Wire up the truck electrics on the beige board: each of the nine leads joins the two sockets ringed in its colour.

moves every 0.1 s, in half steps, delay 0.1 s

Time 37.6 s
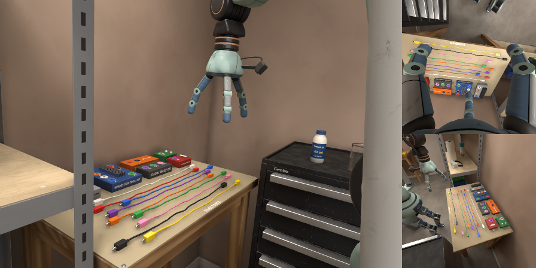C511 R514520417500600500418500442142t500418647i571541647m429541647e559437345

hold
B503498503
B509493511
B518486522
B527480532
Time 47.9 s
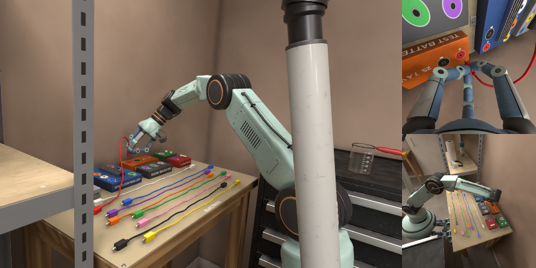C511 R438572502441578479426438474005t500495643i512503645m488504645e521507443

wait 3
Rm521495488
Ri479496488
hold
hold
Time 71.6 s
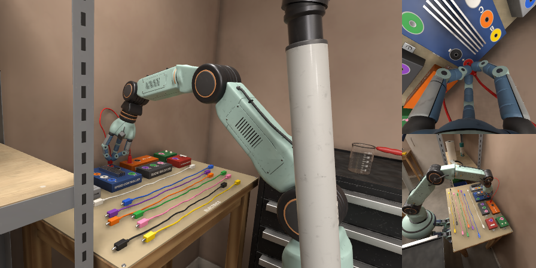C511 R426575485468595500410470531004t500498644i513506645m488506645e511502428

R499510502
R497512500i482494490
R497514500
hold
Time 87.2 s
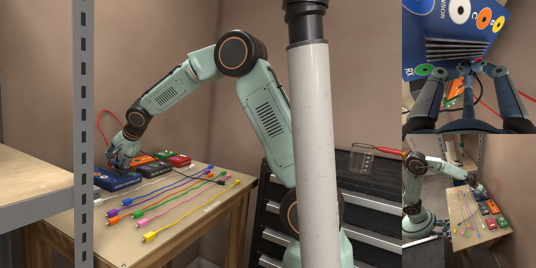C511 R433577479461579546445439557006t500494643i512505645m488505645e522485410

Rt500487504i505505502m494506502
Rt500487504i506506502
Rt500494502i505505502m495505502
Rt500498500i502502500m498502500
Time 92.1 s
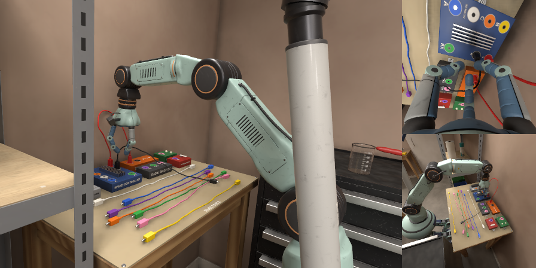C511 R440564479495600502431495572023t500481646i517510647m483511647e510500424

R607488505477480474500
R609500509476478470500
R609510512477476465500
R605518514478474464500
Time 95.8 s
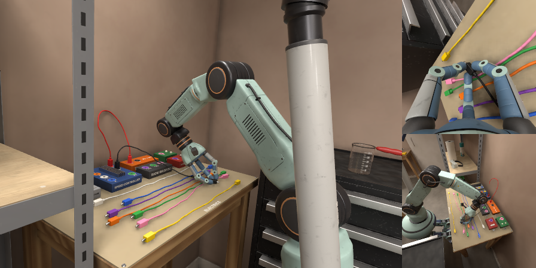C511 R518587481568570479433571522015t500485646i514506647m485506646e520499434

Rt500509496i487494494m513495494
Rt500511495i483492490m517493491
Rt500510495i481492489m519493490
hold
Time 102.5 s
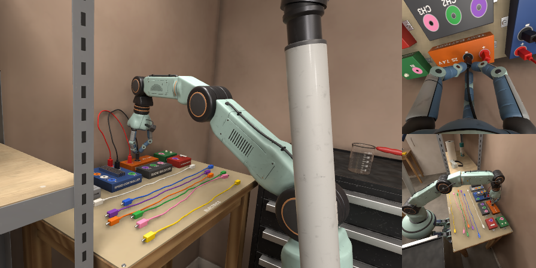C511 R443572509491599509402493479010t500487647i512506647m488507647e508516441

Rt500505498i493496497m507496497
Rt500506498i493497497m507496496
R503500500t500503499i496498498m505497498
R504502501t500504498
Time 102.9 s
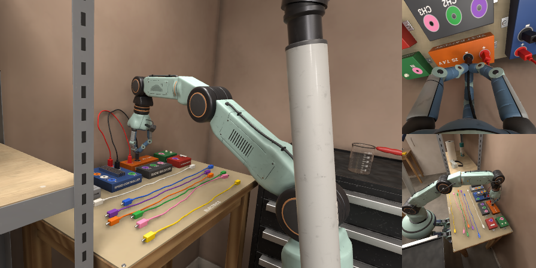C511 R443572509491599508403493479002t500491646i507504645m492505645e508517441

R504504501
R503508503
R502512501
R500518500
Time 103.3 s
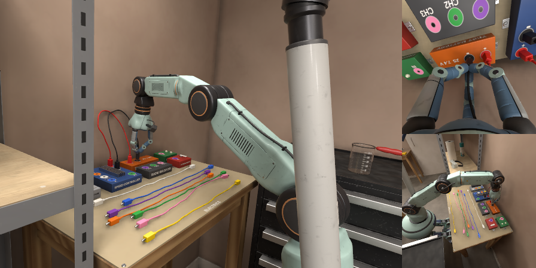C511 R444572509491599508403493479002t500491646i507504645m492505645e508516440

R497522500
R496526502
R497530503
R499528502
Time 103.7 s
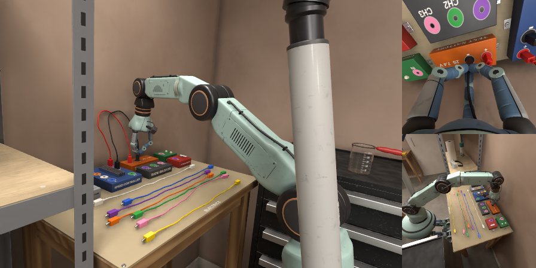C511 R444574509491599509403493479002t500491645i507504644m492505645e509516440

R500520503
R500510503
R500502503
R502496501t500503499i496497499
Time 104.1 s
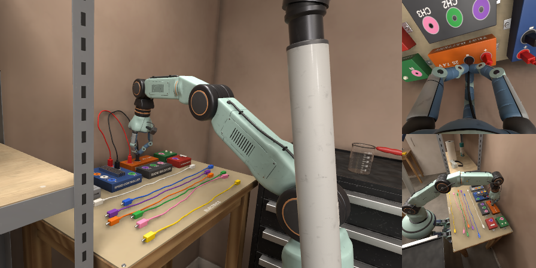C511 R444574509491599509403493479002t500491645i507504644m492506645e509515440

R502494501t500500499i499499500m502498499
R500494503t500494501i505503501m496501500
R499494502t500490501i509505501m492504500
R500496500i509505501m491504501
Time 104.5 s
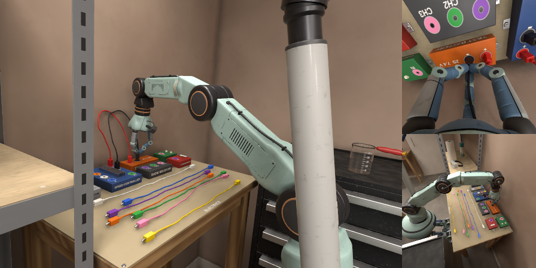C511 R444573509491599508403493479004t500490645i508505645m492506646e508516440

hold
Ri503502501
hold
hold
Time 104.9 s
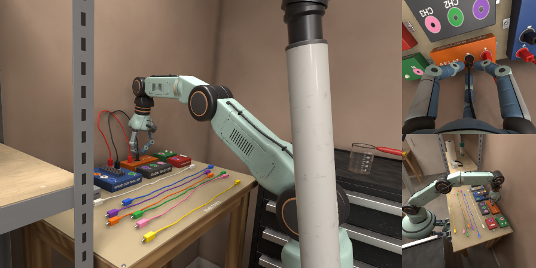C511 R444573509491599508403493479022t500481646i517510647m484509647e508516440

R500496500
R503488500
R513474500
R528462500501500498500
R551458495501496493500
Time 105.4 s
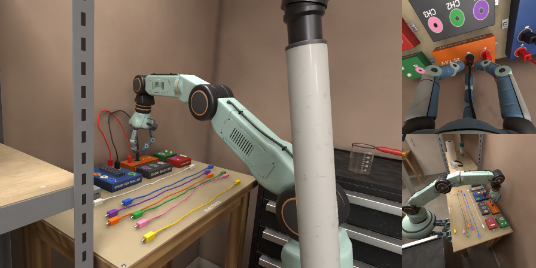C511 R445570509491599508403493479022t500481646i517510647m483510647e509515440

R573460490501492486500
R592470482503488477500
R606484478504484470500
R611498472505482465500
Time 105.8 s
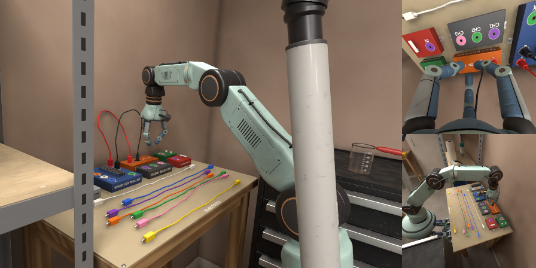C511 R460562507500600510404503474023t500481646i517510647m483510647e516503435

R609508471506482464500
R608514469509480464500
R608518469510480462500
R608524469513482462500
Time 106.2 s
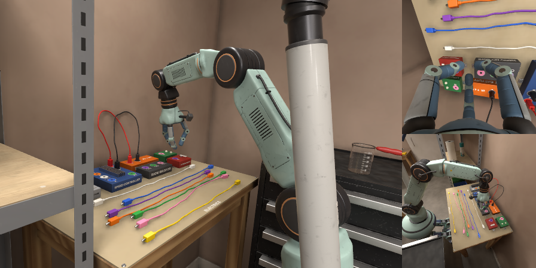C511 R484563501523596517412528461023t500481646i517510647m483510647e525490424

R605528472514482465500
R602534473514484467500
R597538476513486472500
R579542482511488478500
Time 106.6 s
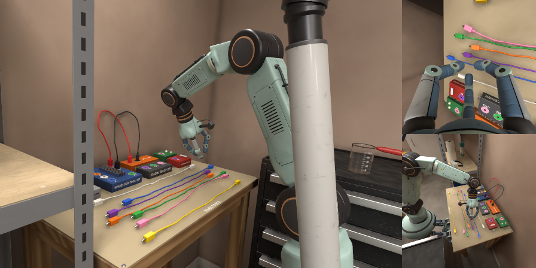C511 R508568496543585530428553455023t500481646i517510647m483510647e532482414

R562542491508492484500
R538538498505496491500
R520530501501498496500
R510518500
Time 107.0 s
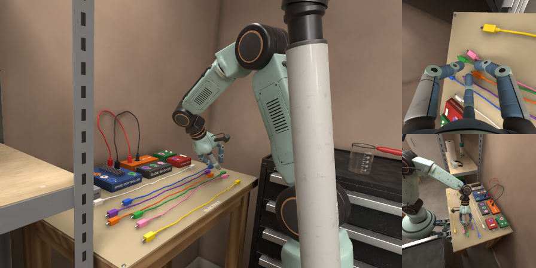C511 R523577493551577539438564454023t500481646i517510647m483510647e535480412

hold
hold
hold
hold
R511504506503498497500
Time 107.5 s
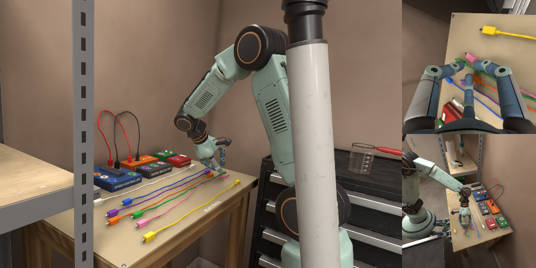C511 R524579493552576539439564454023t500481646i517510647m483510647e534480413

R521510509505496494500
R527518512506494492500
R525522510508494494500
R519522508507496495500
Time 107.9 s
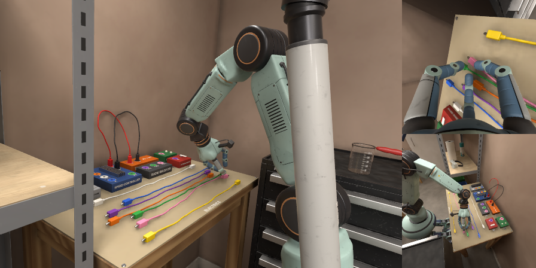C511 R528581495553573542443568454023t500481646i517510647m483510647e534481413

R512522505
R507520504
R503514503
R498508499
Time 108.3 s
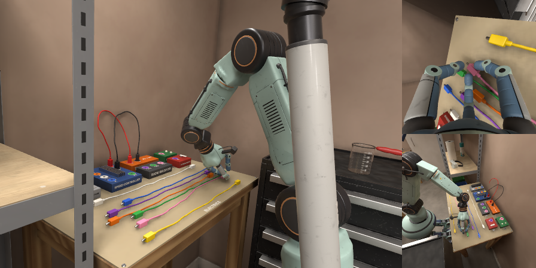C511 R531585497554571546445571455022t500481646i517510647m484508646e533482415

R495504496
R494502495m500504501
R494502495
Rm500505501
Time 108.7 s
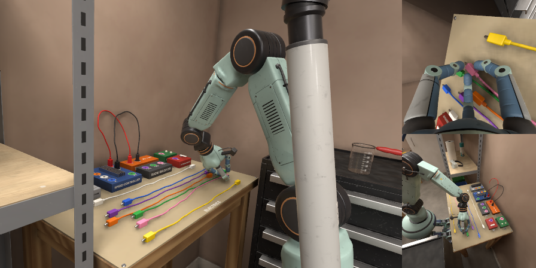C511 R530586496554571546445571455021t500481646i517509647m483507646e533482416

Rm500506500
Rt500504500i495498500m505502500
Rm504501500
R498504499t500504501i496498500m504499501
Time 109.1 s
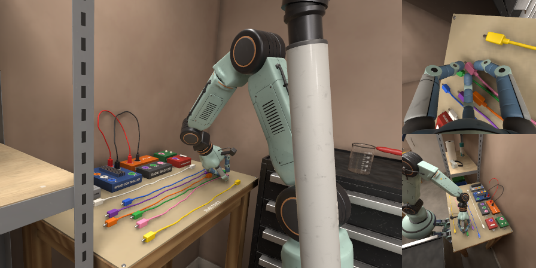C511 R530586496554571546445571455020t500482646i516509647m484508646e533482416

Rt500503499i495497497m505499498
Rt500508496i488493493m512495494
Rt500509495i486493493m513495493
Rt500511494i482491490m517493490
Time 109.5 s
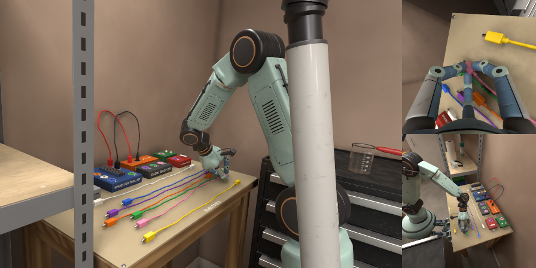C511 R530587496554571546445571455011t500488645i513506646m487504646e532482416

Rt500510495i480491489m519493489
hold
Ri481492489
hold
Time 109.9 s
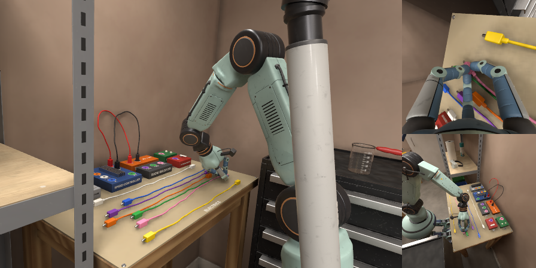C511 R530587496554571545445571455006t500493643i512504646m487503645e532482416

hold
R500496500
R499490502
R496474505
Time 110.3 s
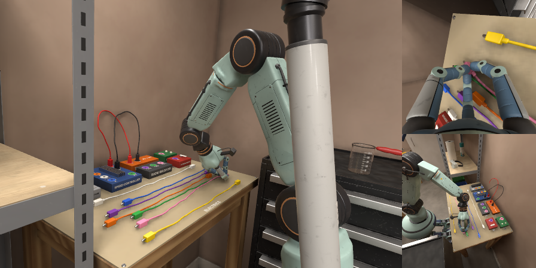C511 R530586496554571545445571455005t500493643i512504646m487503645e533482416

R490458510497502503500
R475448524491506511500
R463450539484512520500
R453458552477520531500
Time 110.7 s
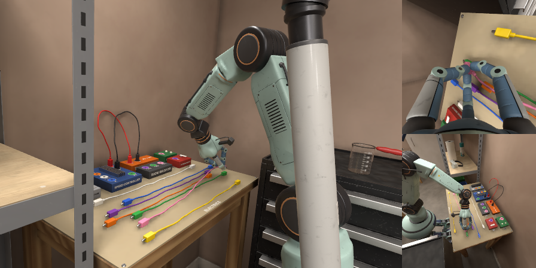C511 R526577499551576540440565454005t500493643i512504646m487503645e534481414

R445466558475524537500
R443476560476524539500
R445482558477522543500
R448486558479524545500
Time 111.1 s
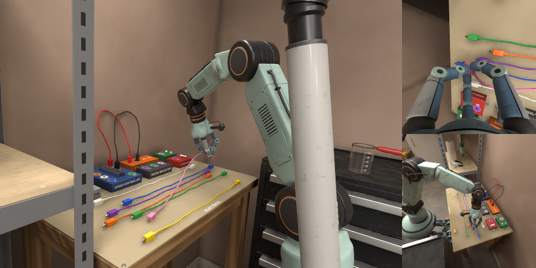C511 R513571511533593517418537457005t500493643i512504646m487503645e532486425

R449490556480526546500
R450496555485526547500
R450496552486524548500
R447496552488524550500
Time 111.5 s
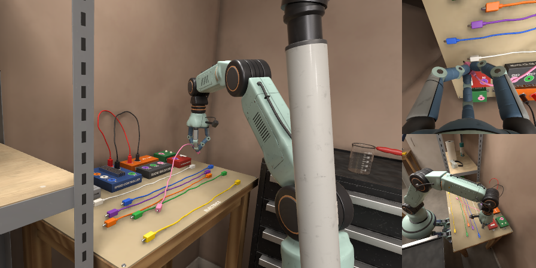C511 R501569522501600501404501471005t500493643i512504646m487503645e532496440

R446498554489526551500
R444500552491526549500
R441502553494526549500
R434506549498526547500
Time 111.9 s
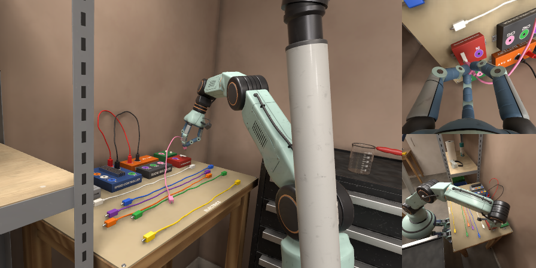C511 R488568534464593496407464489005t500493643i512504646m487503645e535507452

R430510541499524543500
R427518526499518533500
R430524513499512523500
R443520503500506513500
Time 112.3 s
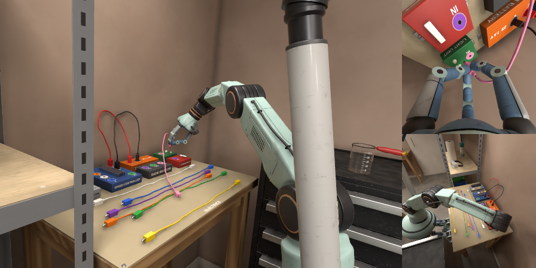C511 R472570541440580502420440502005t500493643i512504646m488503645e535514457

R460514501
R476506501502502501500
R487506500
hold
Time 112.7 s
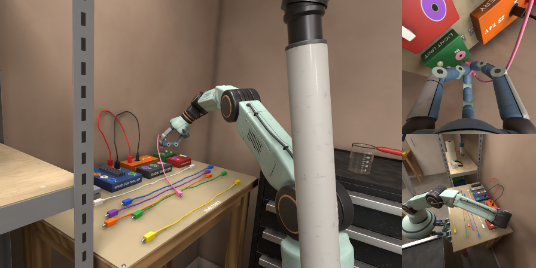C511 R464572542437578504422437503005t500493643i512504646m488503645e532517458

hold
hold
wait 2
R505506497498500499500
R508512494
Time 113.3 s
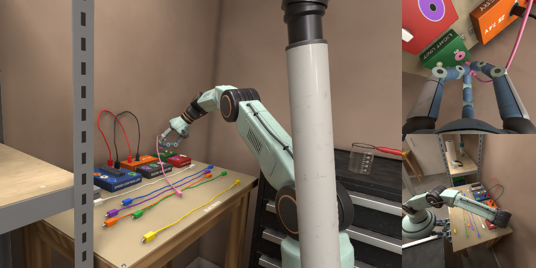C511 R464573542437578504422437504005t500493643i512504646m488503645e532517457

R507514495497500500500
R503512500
R500510500
R500508500
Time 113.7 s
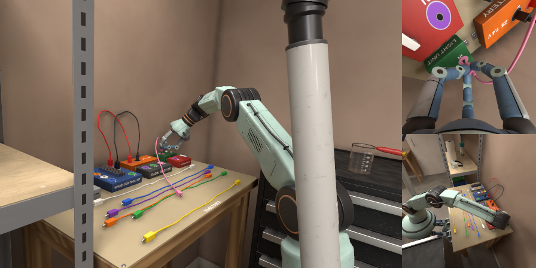C511 R465575541437578502422437505005t500493643i512504646m488503645e532517457

R500508500
R499510502
R497512500t500506497
R497514500
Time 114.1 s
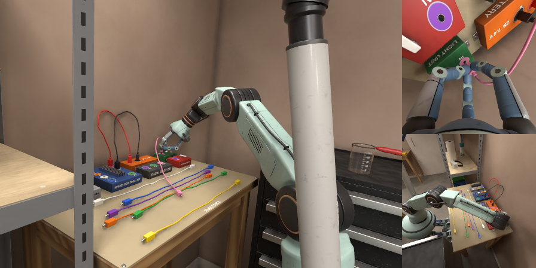C511 R465576541437578503422437504005t500494642i512504646m488503645e532517458

hold
hold
hold
R496510499
R494510501
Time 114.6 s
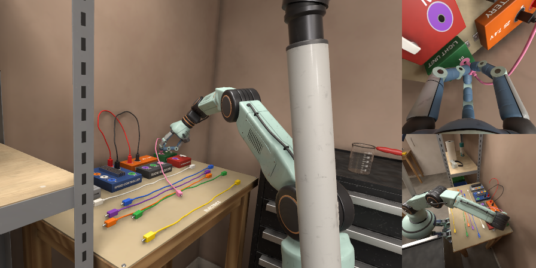C511 R465577541437578503423437504005t500494642i512505646m488503645e532517458

hold
hold
R500510500
R503510500
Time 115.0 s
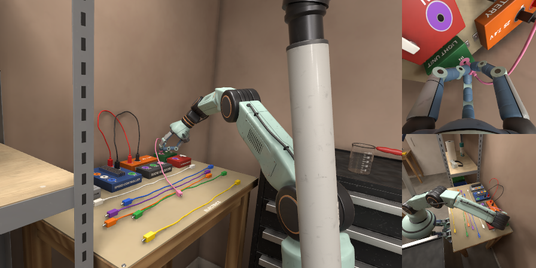C511 R465577541437578503422437504005t500494642i512505646m488503645e532517458

hold
hold
hold
R497508500
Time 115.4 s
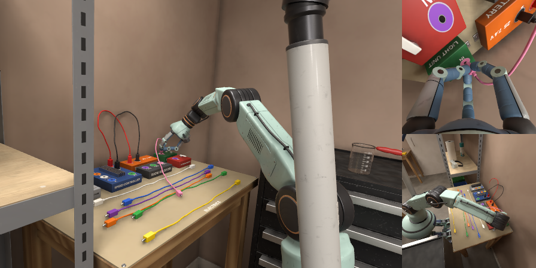C511 R465577541437578503423437504005t500494642i512505646m488503645e532517458

hold
Ri481491488
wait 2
R500504500t500503499i490495495m510496495
R500500500t500499500i499500500m501500500
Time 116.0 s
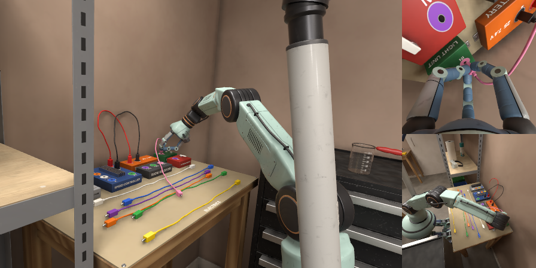C511 R465577541437578503423437505005t500494642i512505646m488503645e532517458

R500500500500500500500t500498500i502501500m498501500
R500500500t500496500i503502500m497502500
Rt500492501i505504500m495504500
Rt500490503i505505500m495506501
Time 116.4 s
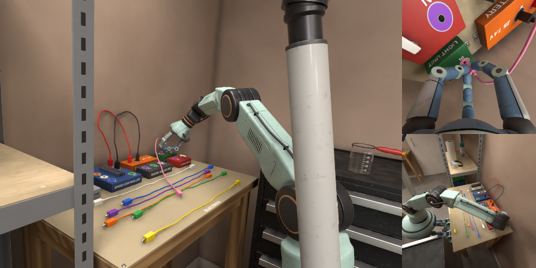C511 R465577541437578503423437505010t500492643i514506646m485504646e532517457

Rt500491503i503504500m498504501
R498498499500500497500i501502500m500503501
R497492497505502484500t500497501
R493484496514506470500
